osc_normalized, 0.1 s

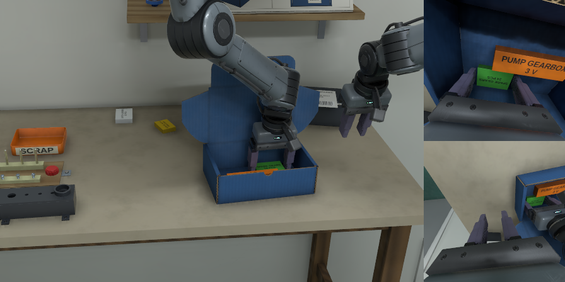R 137 -200 151, 34 0 -94, -2 100 0, 32. L 222 -37 19, 17 0 -99, -2 100 0, 79. Base. Camera -969 351 746, 87 -18 -47, -19 -98 2

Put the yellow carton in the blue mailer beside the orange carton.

[-0.001, -0.002, 0.031, 0.000, 0.000, 0.000, 0.31, -0.009, -0.002, 0.100, 0.000, 0.000, 0.000, -0.68, 0.000, 0.000, 0.000]
